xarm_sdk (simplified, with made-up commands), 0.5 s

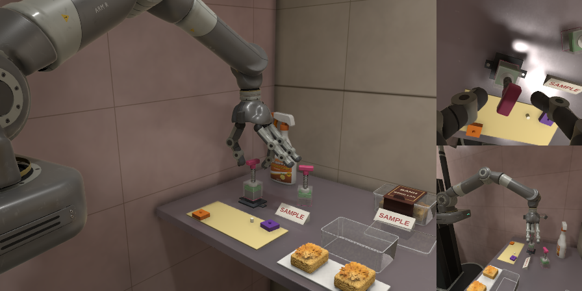R 762 -27 134, 0 -5 -100, 0 -100 5, 54, tips 0 -40 175, 30 123 159, 0 38 178, -30 125 157. Camera -133 -489 454, 81 53 -26, 54 -84 -2
arm.set_servo_cartesian([761.9, -26.6, 133.8, 177.0, 0.0, 0.2])
arm.set_gripper_position(302)
arm.move_thumb(0.0, -39.5, 175.3)
arm.move_index(30.3, 122.9, 158.6)
arm.move_middle(0.0, 37.8, 177.6)
arm.move_ring(-30.3, 124.8, 157.0)

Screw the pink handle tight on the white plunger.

arm.set_servo_cartesian([762.1, -26.8, 136.0, 176.8, 0.0, 62.4])
arm.set_gripper_position(303)
arm.move_thumb(0.0, -40.3, 175.3)
arm.move_index(30.3, 125.8, 156.3)
arm.move_middle(0.0, 37.9, 177.5)
arm.move_ring(-30.3, 124.7, 157.2)
